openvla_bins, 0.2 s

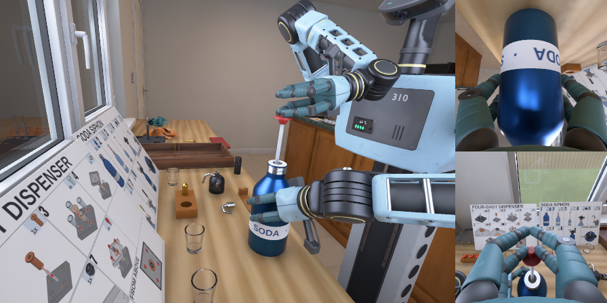R 117 -99 474, -95 26 -15, -23 -31 92, 0, tips 19 -8 130, 19 5 131, -19 12 131, -19 -11 132. L 106 130 544, -33 28 90, -93 4 -36, 86, tips 19 50 132, 19 -52 132, -19 -53 132, -19 52 132. Base. Camera 1253, 7 -95 -31

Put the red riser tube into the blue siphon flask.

126 156 136 128 128 128 0 128 128 128 128 128 128 128 128 128 128 128 128 128 128 128 128 128 128 162 128 128 128 128 128 128 128 128 128 128 128 128 128 128 128
